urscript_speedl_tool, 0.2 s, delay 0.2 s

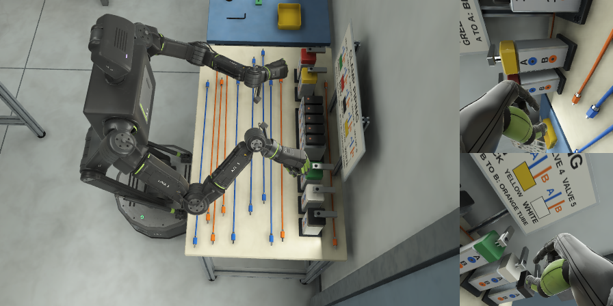R 226 1350 542, 31 86 -40, 95 -32 5, 13, tips 15 27 125, 15 67 125, 6 44 75, -10 40 66, -22 39 60. L 188 1494 1090, 6 61 79, -100 3 5, 14, tips 15 -26 125, 15 -66 125, 6 -44 75, -10 -40 66, -21 -39 59. Base. Camera 1607, -1 91 42, 100 1 0

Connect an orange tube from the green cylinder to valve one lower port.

speedl(in_tool([-0.074, -0.131, 0.239, 0.37, -0.63, -0.09]), a=5) # right
rq_move(220) # right
set_thumb([0.000, 0.000, 0.000]) # right
set_index([0.000, 0.000, 0.000]) # right
set_middle([0.000, 0.000, 0.000]) # right
set_ring([0.000, 0.000, 0.000]) # right
set_little([0.000, 0.000, 0.000]) # right
speedl(in_tool([0.000, 0.000, 0.000, 0.00, 0.00, 0.00]), a=5) # left
rq_move(220) # left
set_thumb([0.000, 0.000, 0.000]) # left
set_index([0.000, 0.000, 0.000]) # left
set_middle([0.000, 0.000, 0.000]) # left
set_ring([0.000, 0.000, 0.000]) # left
set_little([0.000, 0.000, 0.000]) # left
set_base([0.000, 0.000, 0.00])
